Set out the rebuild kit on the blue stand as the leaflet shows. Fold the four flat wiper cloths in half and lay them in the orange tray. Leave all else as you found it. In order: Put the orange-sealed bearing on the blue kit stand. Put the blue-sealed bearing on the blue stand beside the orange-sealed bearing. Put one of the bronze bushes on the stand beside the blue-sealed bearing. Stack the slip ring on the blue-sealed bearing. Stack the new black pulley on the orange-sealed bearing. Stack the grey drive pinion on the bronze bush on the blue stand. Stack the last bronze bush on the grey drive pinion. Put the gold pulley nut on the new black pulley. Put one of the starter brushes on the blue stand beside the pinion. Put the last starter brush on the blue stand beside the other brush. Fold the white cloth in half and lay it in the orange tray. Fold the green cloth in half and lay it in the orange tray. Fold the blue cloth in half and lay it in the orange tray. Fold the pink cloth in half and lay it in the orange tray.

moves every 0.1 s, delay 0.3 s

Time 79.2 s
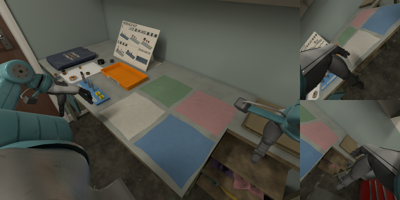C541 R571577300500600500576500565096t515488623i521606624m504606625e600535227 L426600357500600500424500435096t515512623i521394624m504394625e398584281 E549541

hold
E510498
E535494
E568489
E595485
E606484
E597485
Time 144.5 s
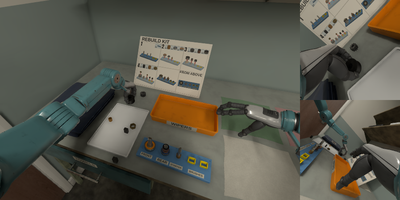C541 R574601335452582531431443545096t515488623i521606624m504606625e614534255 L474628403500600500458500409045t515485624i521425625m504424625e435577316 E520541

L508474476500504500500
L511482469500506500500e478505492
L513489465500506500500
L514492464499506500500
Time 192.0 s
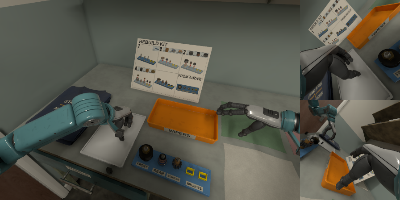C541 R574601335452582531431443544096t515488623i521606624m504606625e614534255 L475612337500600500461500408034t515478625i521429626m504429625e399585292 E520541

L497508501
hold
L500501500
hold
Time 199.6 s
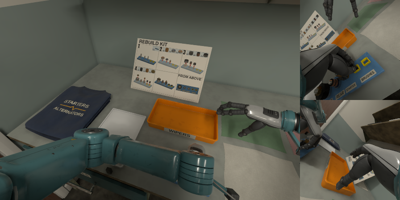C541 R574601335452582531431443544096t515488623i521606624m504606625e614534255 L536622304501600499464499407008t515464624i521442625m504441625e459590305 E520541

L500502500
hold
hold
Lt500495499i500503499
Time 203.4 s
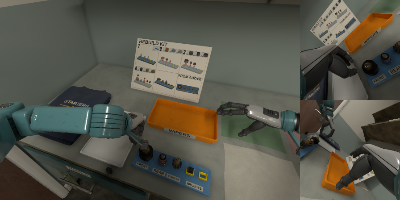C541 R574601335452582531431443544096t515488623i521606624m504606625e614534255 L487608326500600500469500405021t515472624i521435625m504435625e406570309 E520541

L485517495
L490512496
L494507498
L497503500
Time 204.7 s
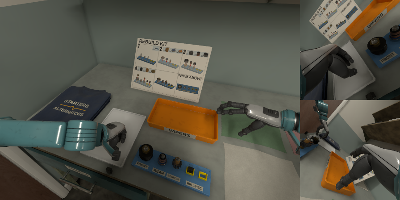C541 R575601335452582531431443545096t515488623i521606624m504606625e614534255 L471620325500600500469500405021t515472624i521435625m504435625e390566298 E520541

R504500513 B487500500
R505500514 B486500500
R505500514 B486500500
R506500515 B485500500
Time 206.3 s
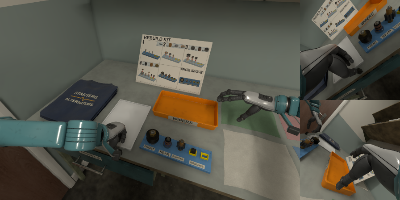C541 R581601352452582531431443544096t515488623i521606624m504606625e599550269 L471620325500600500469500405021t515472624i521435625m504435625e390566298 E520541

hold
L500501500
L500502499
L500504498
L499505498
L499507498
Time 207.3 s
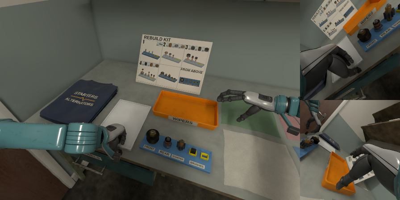C541 R581601352452582531431443544096t515488623i521606624m504606625e599550269 L471622325500600500469500405021t515472624i521435625m504435625e390567297 E520541

L500508500
L500506500
L500505500
L500503500
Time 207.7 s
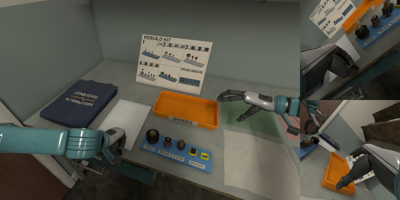C541 R581601352452582531431443544096t515488623i521606624m504606625e599550269 L471626324500600500469500405021t515472624i521435625m504435625e390568296 E520541

L500502500
hold
hold
hold
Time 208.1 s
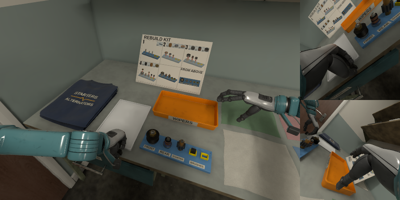C541 R581601352452582531431443544096t515488623i521606624m504606625e599550269 L471628324500600500469500405021t515472624i521435625m504435625e390569296 E520541

Lt500495500i500505500m501505500
hold
Li500505500m500505500
Lt500496500i500505500m500505500
Lt500496500i500505500m500505500
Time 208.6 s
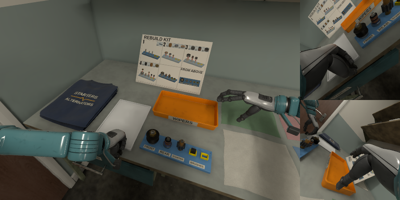C541 R581601352452582531431443544096t515488623i521606624m504606625e599550269 L471629324500600500469500405017t515469624i521437626m504438625e390569296 E520541

Lt500501500m500505500
Lt500497499i500502499m500500499
Lt500492498i500504498m500500499
Lt501490497
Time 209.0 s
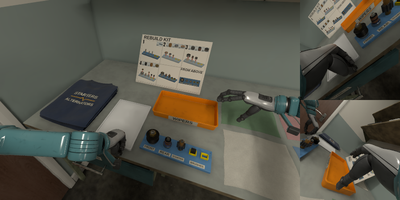C541 R581601352452582531431443544096t515488623i521606624m504606625e599550269 L471629324500600500469500405009t515467625i521442626m504443626e390569296 E520541

Li500505498m500503499
hold
hold
L500497500
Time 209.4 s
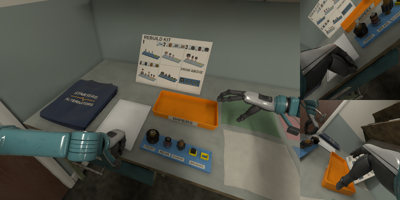C541 R581601352452582531431443544096t515488623i521606624m504606625e599550269 L471629324500600500469500405008t515466624i521443625m504442625e390569296 E520541

L500492501
L501485502
L503479504
L508473510500501501500
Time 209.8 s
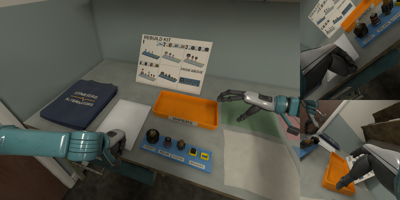C541 R581601352452582531431443544096t515488623i521606624m504606625e599550269 L471628324500600500469500405008t515466624i521443625m504442625e390569296 E520541

L513470516500502501500
L518471521500503500500
L522473522500503500500
L527477518501502500500e526500522
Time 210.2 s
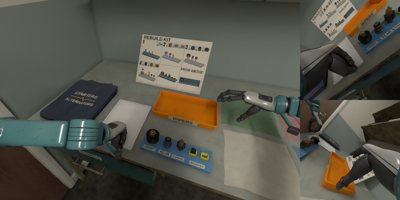C541 R581601352452582531431443544096t515488623i521606624m504606625e599550269 L473618327500600500468500405008t515466624i521443625m504442625e391567298 E520541

L532482511501502500500
L537488502
L539494495
L540498492
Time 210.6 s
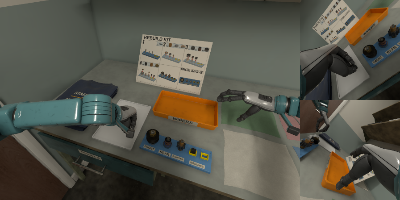C541 R581601352452582531431443545096t515488623i521606624m504606625e599550269 L481609334500600500465500406008t515465624i521443625m504442625e400566306 E520541

L540500490
L540500489
L539500489e542505509
L539500489e542503507
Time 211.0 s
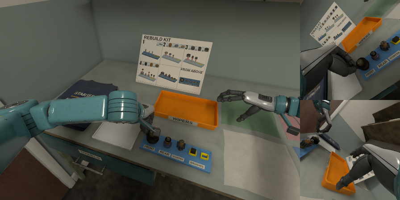C541 R581601352452582531431443545096t515488623i521606624m504606625e599550269 L500605333500600500464500407008t515465624i521443625m504442625e416571314 E520541

L539500489e542503504
L539501489e541503501
L539500489e541501498
L539500489e540500496
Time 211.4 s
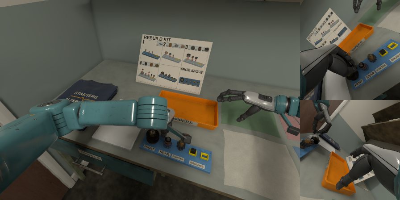C541 R581601352452582531431443545096t515488623i521606624m504606625e599550269 L516605328499600500464500407008t515465624i521443625m504442625e435574318 E520541

L540500489e540499495
L540500489
L539501490
L537506490
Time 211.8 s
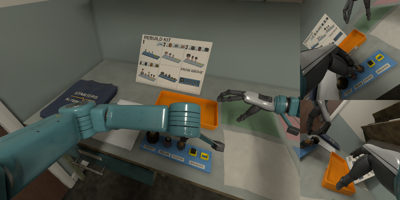C541 R581601352452582531431443544096t515488623i521606624m504606625e599550269 L533606323499600500464500407008t515465624i521443625m504442625e453574317 E520541

L533513491
L522522495
L510527498
L502525500e498508496
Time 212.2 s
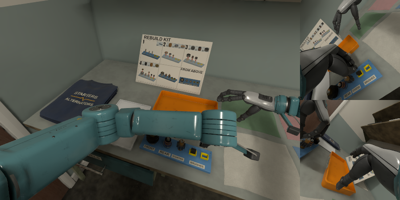C541 R581601352452582531431443544096t515488623i521606624m504606625e599550269 L549607319499600500464500407008t515465624i521443625m504442625e469574313 E520541

L500520500
L500514501
L500509500
hold
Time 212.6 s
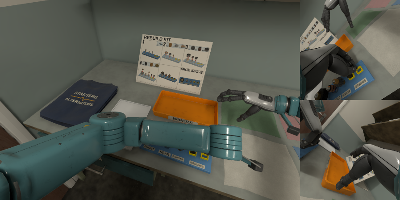C541 R581601352452582531431443544096t515488623i521606624m504606625e599550269 L554617318499600501464500407008t515465624i521443625m504442625e473577309 E520541

L500501500
hold
hold
hold
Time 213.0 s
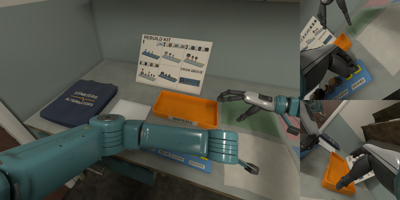C541 R581601352452582531431443544096t515488623i521606624m504606625e599550269 L554621318500600501464500407008t515465624i521443625m504442625e473579308 E520541

L500500500500501500500
L500502500
L499503500500501500500m500504498
L499505500500501500500
L500506500
L500507500
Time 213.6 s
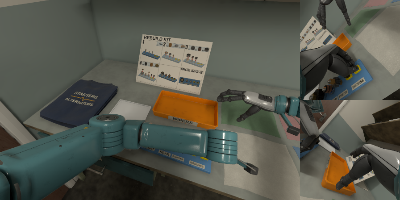C541 R581601352452582531431443544096t515488623i521606624m504606625e599550269 L554621318500600501463500407008t515465624i521443625m504442625e472579308 E520541

L500505500
L500503500
L500502500
hold
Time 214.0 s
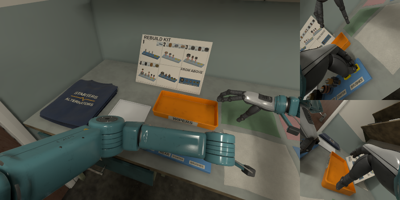C541 R581601352452582531431443544096t515488623i521606624m504606625e599550269 L553624318500600501463500407007t516466624i521443625m504443625e472580308 E520541

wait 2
Lt500496499i500503499m500502499
Lt501500500i500501500m500501500
Lt500501500i500499500m500499500
Lt500501500i500498500m500498500
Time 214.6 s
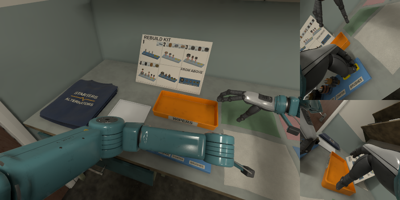C541 R581601352452582531431443544096t515488623i521606624m504606625e599550269 L553625318500600501463500407007t516466624i521443625m504443625e472580308 E520541

Lt500502500i500497500m500497500
Lt500503500i500497500m500497500
Lt500504500i500495500m500494500
hold
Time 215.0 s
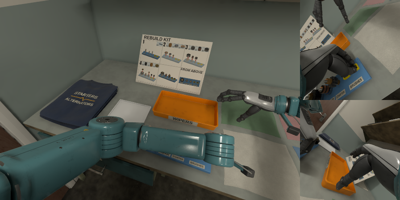C541 R581601352452582531431443544096t515488623i521606624m504606625e599550269 L553625318500600501463500407011t516468624i521441625m504442625e472580308 E520541

Li500497500
Lt499500500i500498500
hold
hold
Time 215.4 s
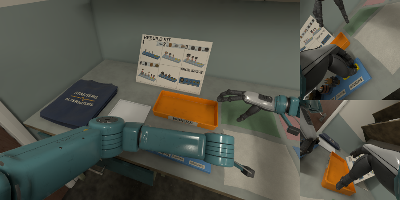C541 R581601352452582531431443544096t515488623i521606624m504606625e599550269 L553624318500600501463500407019t516471624i521437625m504436625e472580308 E520541

L500497500
L500492500
L501484500
L502477501
L509474503e510482506
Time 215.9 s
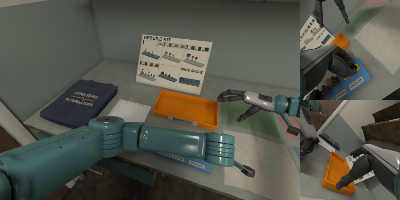C541 R581601352452582531431443544096t515488623i521606624m504606625e599550269 L553624318500600501463500407021t515471624i521435625m504435625e472580308 E520541

L515476504499499500500e516473507
L518481505e517472505
L516486504e515476503
L511491503500499500500e511483502
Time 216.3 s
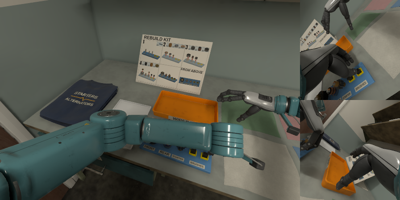C541 R581601352452582531431443544096t515488623i521606624m504606625e599550269 L556614319500600500463500407021t515471624i521435625m504435625e474576310 E520541

L507495502e507489501
L504498502e504494500
hold
hold
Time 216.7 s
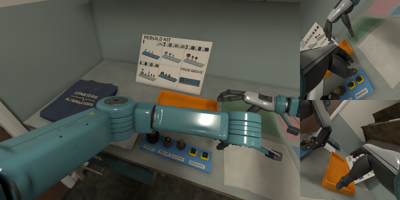C541 R581601352452582531431443544096t515488623i521606624m504606625e599550269 L562609320500600500464500407021t515471624i521435625m504435625e480566311 E520541

hold
L499500500
hold
L498500500 B500499500
L498500500 B501498500
L497500500 B501497500
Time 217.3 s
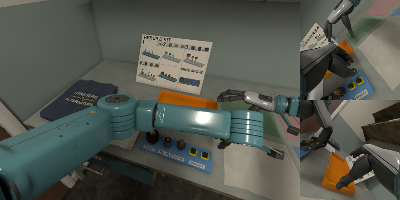C541 R581601352452582531431443544096t515488623i521606624m504606625e599550269 L562609320500600500464500407021t515471624i521435625m504435625e481564311 E520541

L496500501 B501496500
L495500501 B501495500
L494500500 B502494500
L493500500 B502494500
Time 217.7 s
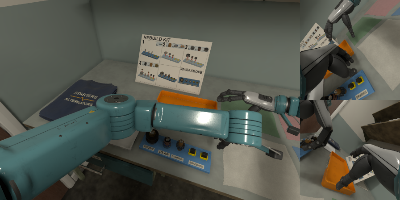C541 R581601352452582531431443544096t515488623i521606624m504606625e599550269 L562609320500600500464500407021t515471624i521435625m504435625e480564312 E520541

L492500501 B502493500
L491500501 B502492500
L491500500 B503491500
L491500500 B503491500
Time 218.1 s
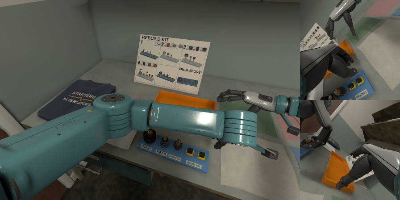C541 R581601352452582531431443544096t515488623i521606624m504606625e600550269 L559609321500600500464500407021t515471624i521435625m504435625e478565313 E520541

L489501502 B503490500
L488500501 B503489501
L488500500 B503489501
L487500501 B504488500
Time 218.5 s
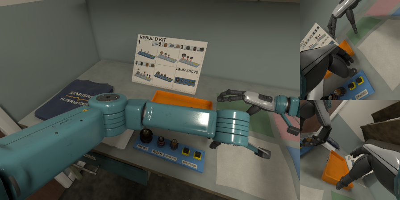C541 R581601352452582531431443544096t515488623i521606624m504606625e599550269 L555609321500600500464500407021t515471624i521435625m504435625e474566314 E520541

L486501501 B504487500
L486500501e486499505 B504487500
L486500501e486498506 B504487500
L484500501 B504486500
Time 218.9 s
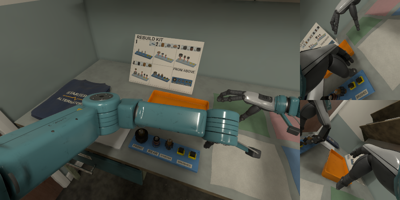C541 R581601352452582531431443544096t515488623i521606624m504606625e599550269 L550609321500600500464500407021t515471624i521435625m504435625e470567316 E520541

L484501501 B504485500
L484500501 B504485500
L484500501 B504485500
L483500501 B505485500
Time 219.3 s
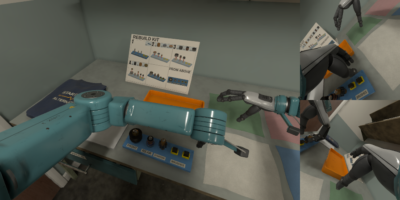C541 R581601352452582531431443544096t515488623i521606624m504606625e599550269 L543609322500600500464500407021t515471624i521435625m504435625e464566318 E520541

L483500502 B505484500
L483500502 B505484501
L483500501 B505484501
L482500501 B505484500
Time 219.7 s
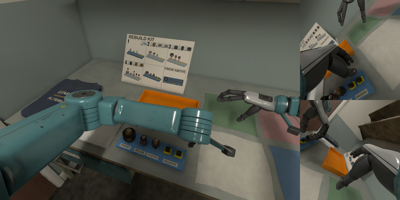C541 R581600352452582531431443544096t515488623i521606624m504606625e599550269 L536608322500600500464500407021t515471624i521435625m504435625e457567320 E520541

L482500501 B505483500
L483500501e482497502 B504483500
L483500501e482496502 B504484500
L482500501 B505484500
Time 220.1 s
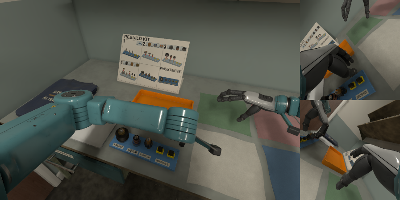C541 R581601352452582531431443544096t515488623i521606624m504606625e599550269 L529608323500600500464500407021t515471624i521435625m504435625e450568320 E520541

L482500501 B505484500
L483500502 B505484500
L483500501 B505484500
L483500501 B505484501
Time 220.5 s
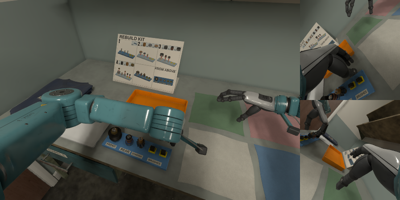C541 R581601352452582531431443544096t515488623i521606624m504606625e599550269 L521609323500600500464500407021t515471624i521435625m504435625e442567321 E520541

L484500502 B504485501
L484500501 B504485500
L484500501 B504486500
L485500501 B504486500
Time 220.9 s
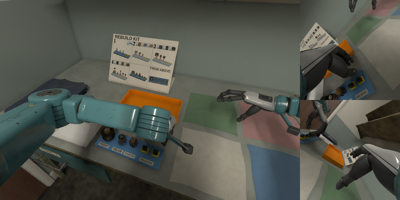C541 R581601352452582531431443544096t515488623i521606624m504606625e599550269 L514609324500600500464500407021t515471624i521435625m504435625e434567321 E520541

L485500501 B504486500
L486500501 B504487500
L486500501e484494497 B504487500
L486501501 B504488500
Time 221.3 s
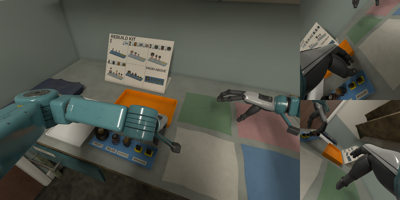C541 R581601352452582531431443544096t515488623i521606624m504606625e599550269 L507608325500600500464500407021t515471624i521435625m504435625e427566319 E520541

L488500501 B503489500
L489500501 B503489500
L489500501 B503490500
L490500500 B503491501
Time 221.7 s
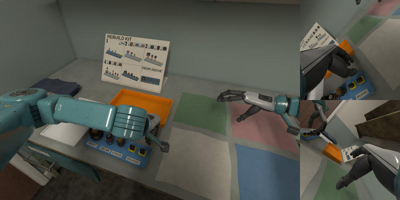C541 R581601352452582531431443544096t515488623i521606624m504606625e599550269 L501609325500600500464500407021t515471624i521435625m504435625e421565318 E520541

L490500501 B503491501
L491500501 B502492500
L493500500 B502493500
L493500500 B502493500
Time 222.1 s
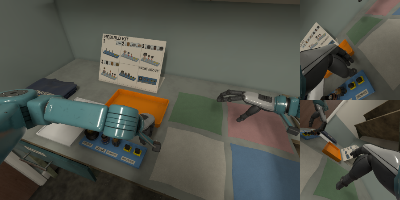C541 R581601352452582531431443544096t515488623i521606624m504606625e599550269 L497609325500600500464500407021t515471624i521435625m504435625e416564317 E520541

L493500501 B502494500
L495500501 B501495500
L495500500 B501496500
L496500500 B501497500
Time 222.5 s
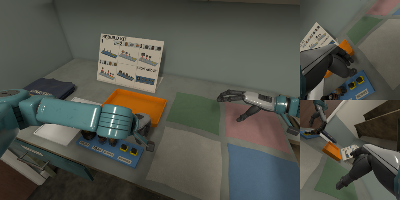C541 R581601352452582531431443544096t515488623i521606624m504606625e599550269 L494609326500600500464500407021t515471624i521435625m504435625e412563315 E520541

L498500500
B500499500
L499500500
hold
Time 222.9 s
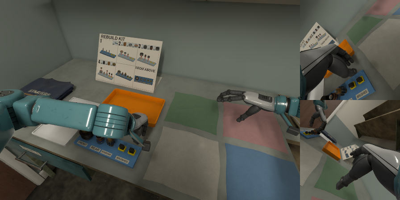C541 R581601352452582531431443544096t515488623i521606624m504606625e599550269 L491609326500600500464500407021t515471624i521435625m504435625e410563314 E520541

hold
hold
E492502
E472507
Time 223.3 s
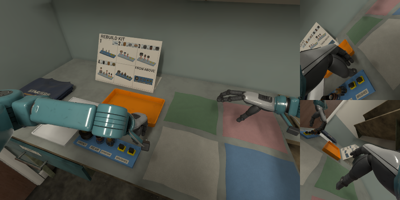C541 R581601352452582531431443544096t515488623i521606624m504606625e599550269 L491609326500600500464500407021t515471624i521435625m504435625e409563314 E520541

E452513
E446514
E461510
hold
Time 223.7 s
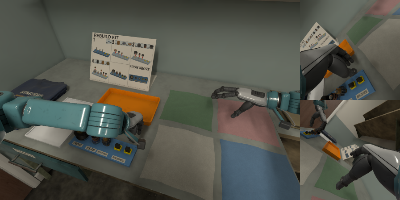C542 R573601357450582528429443540096t515488623i521606624m504606625e596550275 L485608325500600500470500405021t515471624i521435625m504435625e404562308 E517542

hold
hold
hold
hold
